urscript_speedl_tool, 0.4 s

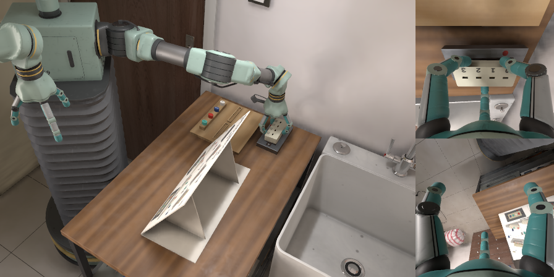R -404 678 746, 0 100 0, 99 0 13, 142, tips 0 -82 147, 71 41 147, -71 41 147. L 315 952 1054, 12 99 0, 0 0 100, 63, tips 0 39 146, 33 -17 146, -36 -21 147. Base. Camera 1853, 4 70 72, 100 -6 0

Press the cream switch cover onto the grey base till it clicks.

speedl(in_tool([0.000, 0.000, 0.000, 0.00, 0.00, 0.00]), a=5) # right
rq_move(0) # right
set_thumb([0.000, 0.000, 0.000]) # right
set_index([0.000, 0.000, 0.000]) # right
set_middle([0.000, 0.000, 0.000]) # right
speedl(in_tool([-0.004, 0.005, 0.001, -0.08, 0.14, 0.01]), a=5) # left
rq_move(169) # left
set_thumb([0.000, 0.000, 0.000]) # left
set_index([0.000, -0.003, 0.001]) # left
set_middle([0.000, 0.000, 0.000]) # left
set_base([0.000, 0.000, 0.000])
